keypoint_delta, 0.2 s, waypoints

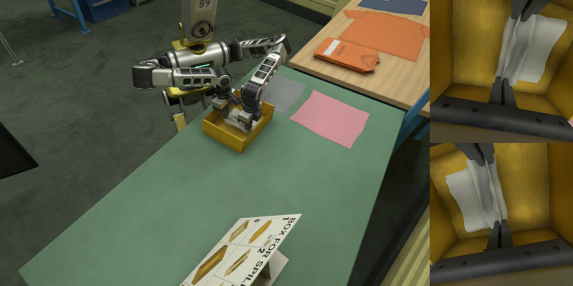R 63 758 820, 11 99 3, -59 10 -80, 3. L 160 759 747, 6 100 8, 60 -10 80, 4. Base. Camera 1622, 1 76 65, 100 -2 0

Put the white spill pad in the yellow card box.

R489515485500500500506500507 L489515486501499499507499506
